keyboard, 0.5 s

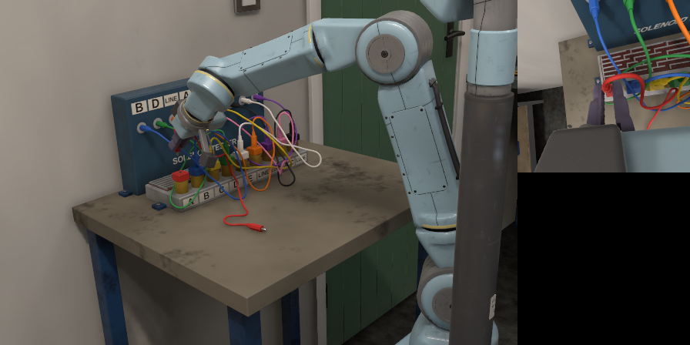R -184 363 1178, -50 70 51, 71 0 70, 11. Camera 504, -2 34 94, 100 5 0

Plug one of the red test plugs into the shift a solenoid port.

> d1 f25 w1 x11
